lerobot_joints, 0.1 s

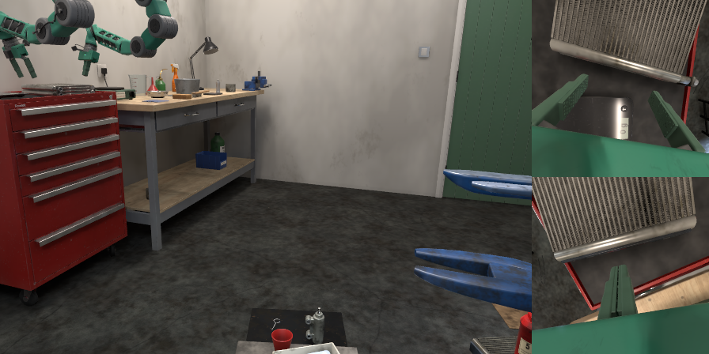R joints -1 -25 69 63 150 135 46, 440 -149 766, 0 34 -94, 100 0 0, 0. L joints 0 -34 89 49 154 129 48, 439 157 780, 0 -34 -94, -100 0 0, 104. Torso joints 451. Base. Camera -1598 1272 830, 51 -82 -26, -85 -53 1
{"right_j1.pos": -0.7, "right_j2.pos": -25.4, "right_j3.pos": 69.4, "right_j4.pos": 63.3, "right_j5.pos": 150.4, "right_j6.pos": 135.0, "right_j7.pos": 46.4, "right_grip.pos": 0, "left_j1.pos": 0.5, "left_j2.pos": -33.9, "left_j3.pos": 88.6, "left_j4.pos": 48.8, "left_j5.pos": 154.4, "left_j6.pos": 128.7, "left_j7.pos": 48.0, "left_grip.pos": 100, "t1.pos": 450.9, "forward.pos": 0.0, "left.pos": 0.0, "turn_left.pos": 0.0}

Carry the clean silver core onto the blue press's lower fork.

{"right_j1.pos": -0.9, "right_j2.pos": -25.2, "right_j3.pos": 68.4, "right_j4.pos": 63.4, "right_j5.pos": 151.2, "right_j6.pos": 133.8, "right_j7.pos": 47.2, "right_grip.pos": 0, "left_j1.pos": 0.3, "left_j2.pos": -33.7, "left_j3.pos": 87.6, "left_j4.pos": 48.8, "left_j5.pos": 155.0, "left_j6.pos": 127.7, "left_j7.pos": 48.6, "left_grip.pos": 100, "t1.pos": 450.8, "forward.pos": 0.0, "left.pos": 0.0, "turn_left.pos": 0.0}
